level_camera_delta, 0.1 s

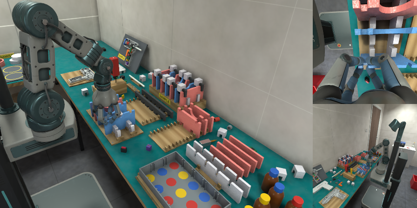R -215 611 851, -1 100 -1, 97 1 -23, 15, tips 0 -16 156, 16 0 157, 0 18 156, -19 0 157. Base. Camera 699, 0 53 85, 100 -1 0

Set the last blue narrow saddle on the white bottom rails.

R500502500500500500509t500493500i507500500m500507500r494500500 B500500500
